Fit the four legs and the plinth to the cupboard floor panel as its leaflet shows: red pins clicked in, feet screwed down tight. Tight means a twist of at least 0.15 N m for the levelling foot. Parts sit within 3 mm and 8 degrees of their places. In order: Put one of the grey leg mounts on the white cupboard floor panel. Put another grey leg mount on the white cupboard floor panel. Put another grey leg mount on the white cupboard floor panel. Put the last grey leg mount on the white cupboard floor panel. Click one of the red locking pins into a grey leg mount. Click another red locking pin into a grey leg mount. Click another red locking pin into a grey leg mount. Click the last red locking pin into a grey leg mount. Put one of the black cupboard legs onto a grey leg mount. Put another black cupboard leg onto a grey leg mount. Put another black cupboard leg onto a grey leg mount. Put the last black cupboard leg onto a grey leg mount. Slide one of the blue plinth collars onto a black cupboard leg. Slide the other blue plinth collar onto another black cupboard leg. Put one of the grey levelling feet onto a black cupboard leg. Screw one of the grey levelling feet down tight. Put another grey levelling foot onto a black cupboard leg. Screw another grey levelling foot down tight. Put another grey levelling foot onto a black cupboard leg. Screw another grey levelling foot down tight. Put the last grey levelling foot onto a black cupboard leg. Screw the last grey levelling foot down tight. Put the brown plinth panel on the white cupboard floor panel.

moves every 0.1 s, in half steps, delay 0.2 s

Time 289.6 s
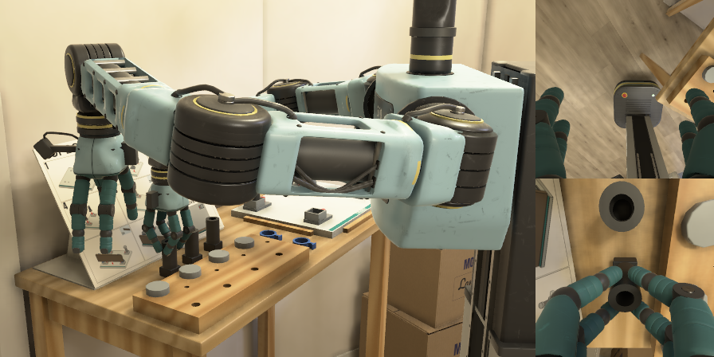C515 R448621554500600500584500446003t519491632i519511631m481511632r481489631e512555596 L441578463500600500507500600112t519566631i519434631m481434631r481566631e486536402

Rt500507497i500491497m500490496r500509497
Rt500512495i500484493m500483492r500516493
R503494499t499515492i500480489m500479488r500520489
R503474499t499514493m500480489
R503448499502500501500i500482490
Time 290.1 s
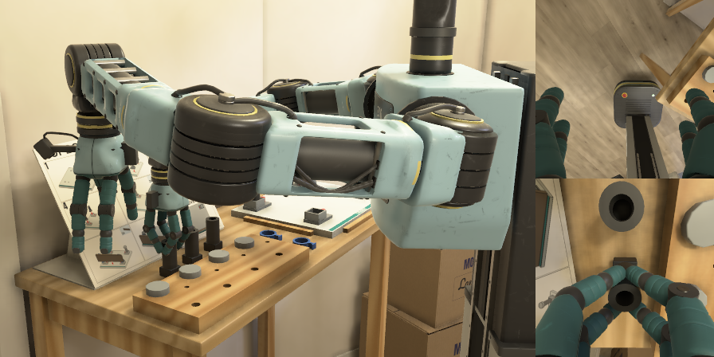C515 R448621554500600500584500446000t519494632i519508632m481508632r481492632e512555596 L441578463500600500507500600112t519566631i519434631m481434631r481566631e486536402

R507420503
R517400511504500500500
R540392530506500500500
R566396551506500500500
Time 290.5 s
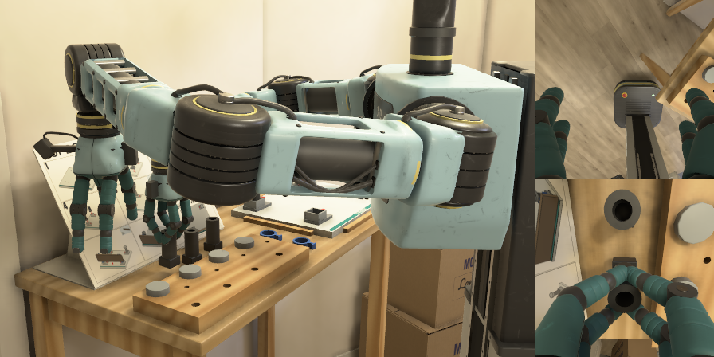C515 R448614554499600501584501446000t520497630i519506631m481506631r481494631e512552596 L441578463500600500507500600112t519566631i519434631m481434631r481566631e486536402

R590416572506500500500
R606436586506500500500
R614458594509500499500
R618472595
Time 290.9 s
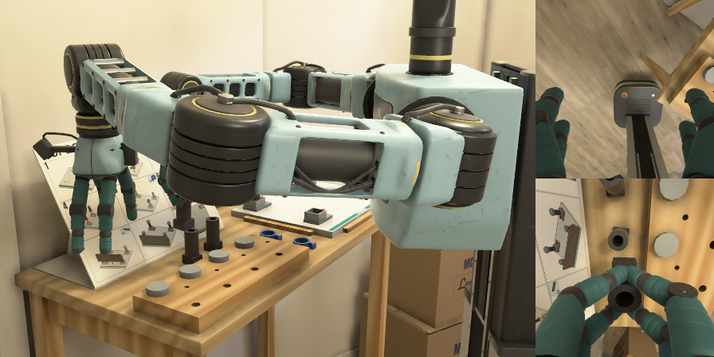C515 R457596562498600504584504446000t520497630i519506631m481506631r481494631e521546604 L441578463500600500507500600112t519566631i519434631m481434631r481566631e486536402

R619482596507500498500
R620490594507502498500
R619494596509502499500
R619496596509500499500e651502492
